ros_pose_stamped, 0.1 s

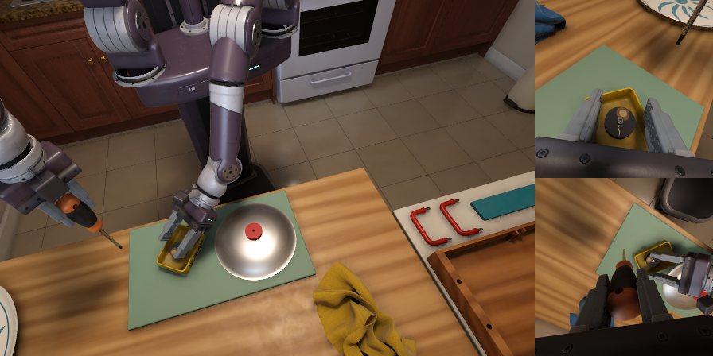R 381 -390 278, 0 0 -100, -48 88 0, 32. L 414 -290 76, 25 -80 -54, -95 -30 0, 52. Base. Camera 768 -190 693, -54 24 -81, 47 88 -5
right_pose: {position: {x: 0.3815, y: -0.3896, z: 0.2784}, orientation: {x: -0.246, y: 0.969, z: -0.001, w: 0.002}}
right_gripper: {position: 0.0324}
left_pose: {position: {x: 0.4137, y: -0.2901, z: 0.0755}, orientation: {x: 0.707, y: -0.521, z: 0.386, w: 0.282}}
left_gripper: {position: 0.0521}
base: {forward: 0.0000, left: 0.0000, turn_left: 0.000}

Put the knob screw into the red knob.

right_pose: {position: {x: 0.3813, y: -0.3897, z: 0.2787}, orientation: {x: -0.246, y: 0.969, z: -0.002, w: 0.002}}
right_gripper: {position: 0.0000}
left_pose: {position: {x: 0.4122, y: -0.2883, z: 0.0714}, orientation: {x: 0.707, y: -0.521, z: 0.386, w: 0.282}}
left_gripper: {position: 0.0201}
base: {forward: 0.0000, left: -0.0001, turn_left: 0.000}
